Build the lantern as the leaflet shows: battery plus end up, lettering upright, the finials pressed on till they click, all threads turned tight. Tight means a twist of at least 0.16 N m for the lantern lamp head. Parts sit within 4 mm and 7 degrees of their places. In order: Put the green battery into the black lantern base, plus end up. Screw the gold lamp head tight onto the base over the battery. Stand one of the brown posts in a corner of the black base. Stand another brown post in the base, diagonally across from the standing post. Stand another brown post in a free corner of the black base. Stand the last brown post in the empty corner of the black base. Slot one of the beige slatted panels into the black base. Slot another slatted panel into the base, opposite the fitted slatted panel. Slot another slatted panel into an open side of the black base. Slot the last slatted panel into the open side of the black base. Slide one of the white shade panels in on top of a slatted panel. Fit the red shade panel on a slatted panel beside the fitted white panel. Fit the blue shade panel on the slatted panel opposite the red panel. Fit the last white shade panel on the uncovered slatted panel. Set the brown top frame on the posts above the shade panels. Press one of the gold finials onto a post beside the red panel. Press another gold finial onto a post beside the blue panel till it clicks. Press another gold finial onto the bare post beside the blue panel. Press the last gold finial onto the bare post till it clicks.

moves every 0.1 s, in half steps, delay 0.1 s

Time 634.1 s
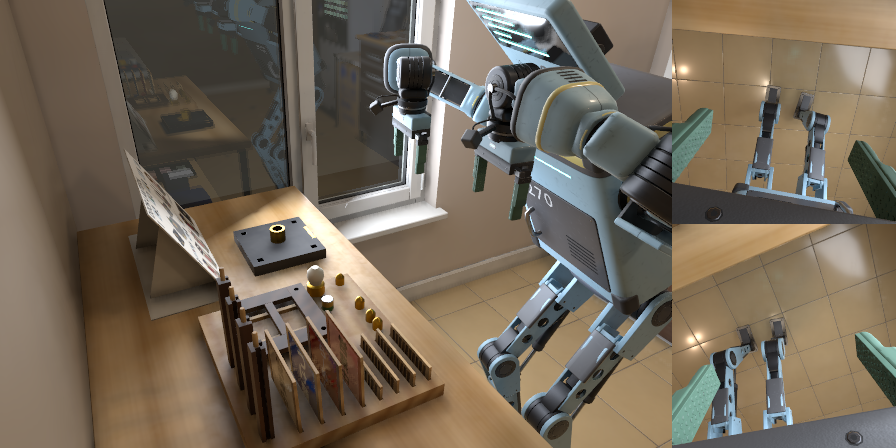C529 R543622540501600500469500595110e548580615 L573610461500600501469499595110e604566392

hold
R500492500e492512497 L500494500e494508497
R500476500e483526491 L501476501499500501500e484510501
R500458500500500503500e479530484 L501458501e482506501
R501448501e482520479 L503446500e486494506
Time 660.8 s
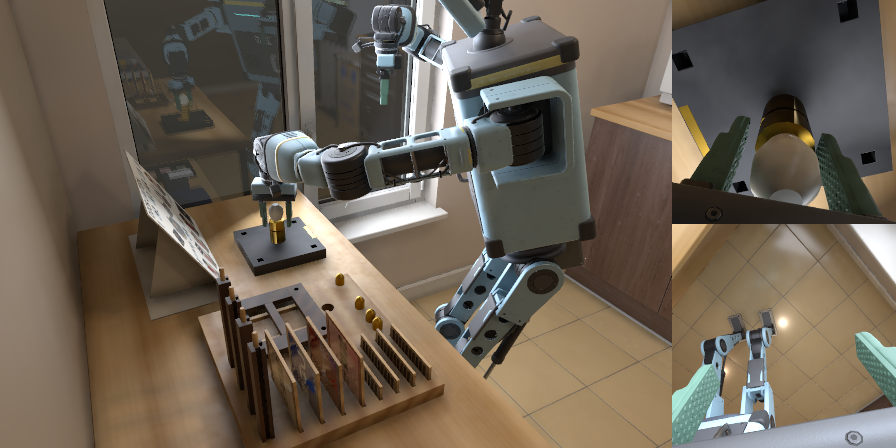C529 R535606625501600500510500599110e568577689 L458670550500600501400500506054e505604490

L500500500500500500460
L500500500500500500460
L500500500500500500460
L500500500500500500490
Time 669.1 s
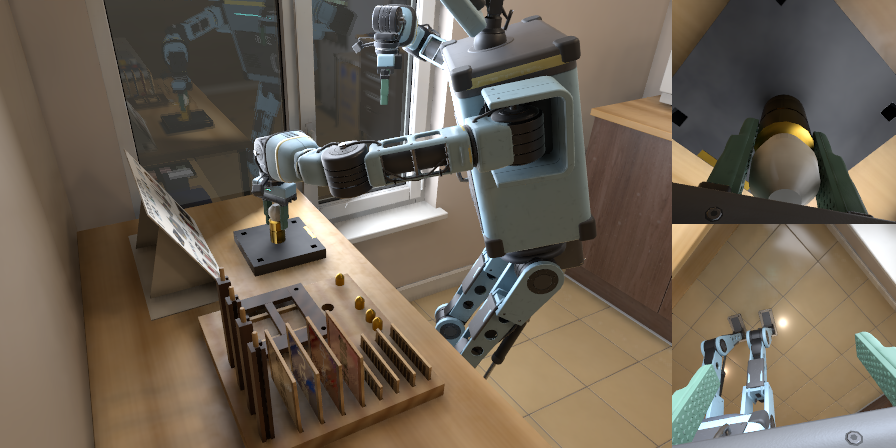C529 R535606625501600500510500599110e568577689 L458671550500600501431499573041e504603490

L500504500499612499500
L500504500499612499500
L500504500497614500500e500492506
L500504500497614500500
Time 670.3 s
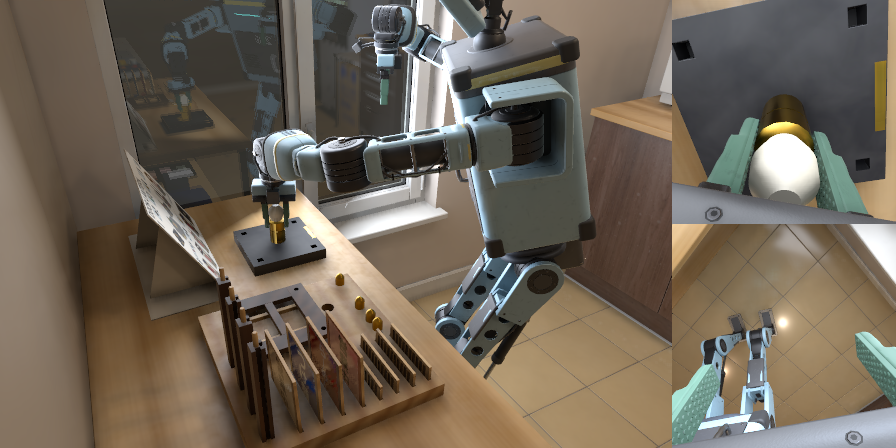C529 R535605625501600500510500599110e568577689 L458671550501600501598500482041e504600491

L500502500499612501500
L500502500499614501500e497496500
L500502500500614500500
L500502500500614500500
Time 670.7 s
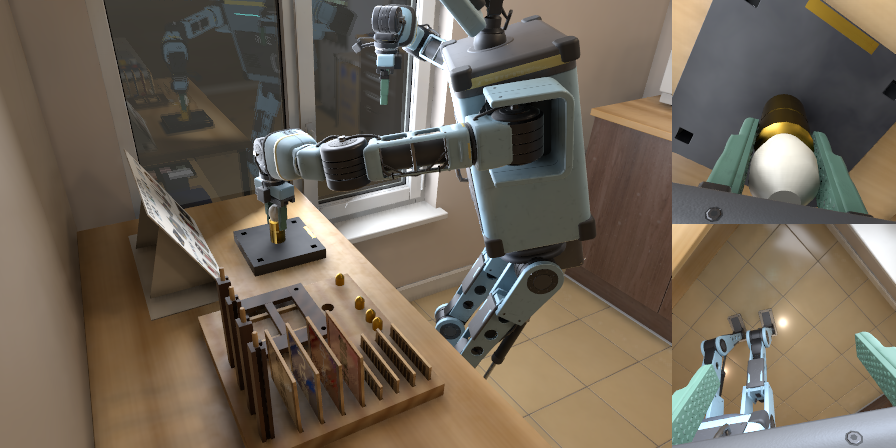C529 R535606625501600500510500599110e568577689 L458671550500600501552500415041e504600490

L500502500499612499500e499496501
L500502500499612499500
L500502500499592499500
L500502500499554499500
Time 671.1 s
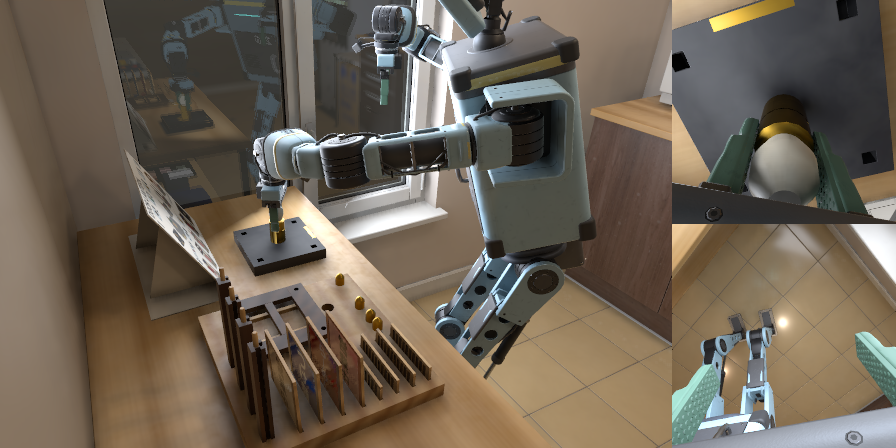C529 R535606625501600500510500599110e568577689 L458671550500600501474501404041e504600490

L500502500499524501500
hold
hold
L500502500500500500513
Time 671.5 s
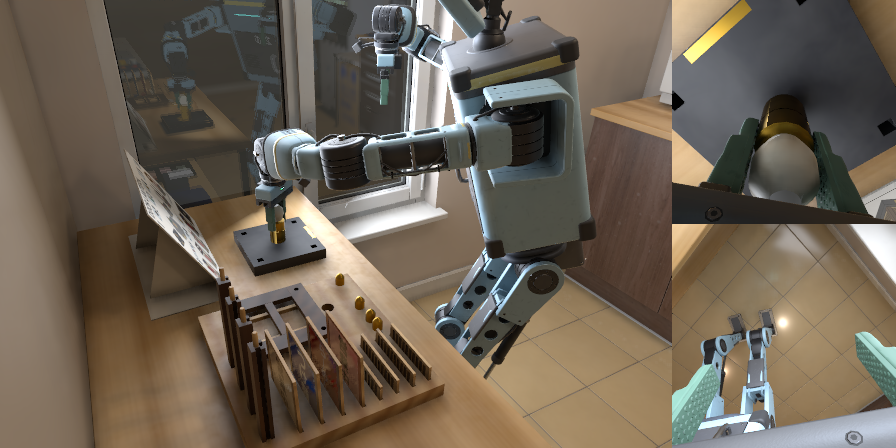C529 R535605625501600500510500599110e568577689 L458671550500600501457501410041e504600490

hold
hold
hold
L500500500499492501500
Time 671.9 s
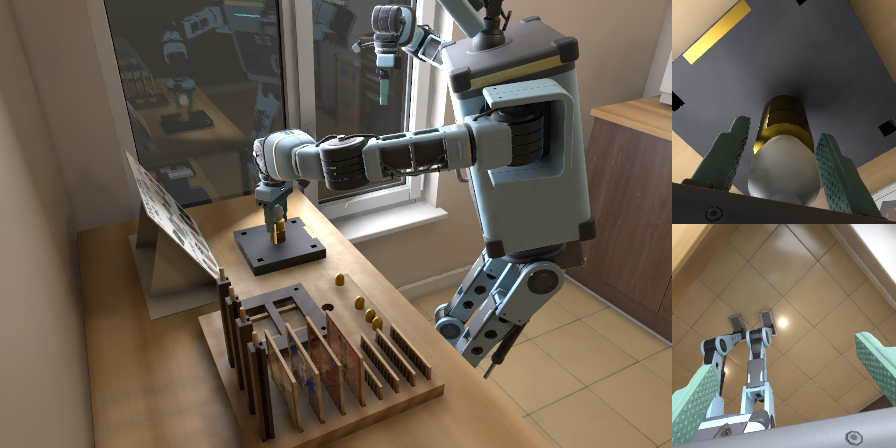C529 R535606625501600500510500599110e568577689 L458671550500600501457501410054e504600490

L500498500500454500500e501494504
L500496500500414500500
L500496500500396500500
L501504499500394500500
